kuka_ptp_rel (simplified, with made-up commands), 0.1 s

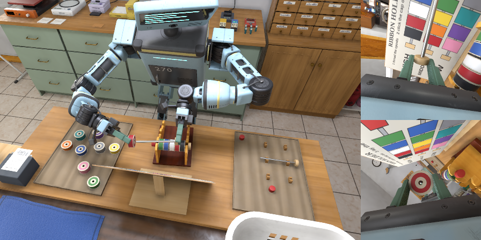R joints 86 35 -48 88 -71 50 74, 624 -76 205, 27 92 -29, -56 -9 -82, 50. L joints 119 36 -95 123 -159 86 7, 590 119 206, 92 0 -40, -40 -7 -91, 30. Torso joints 386. Base. Camera 1169 232 955, -67 -12 -73, -18 98 0

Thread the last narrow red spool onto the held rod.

R: GRIP(40.5)
L: PTP_REL {A1 0.06, A2 -0.39, A3 0.11, A4 -0.05, A5 0.14, A6 0.35, A7 0.05}
L: GRIP(0.1)
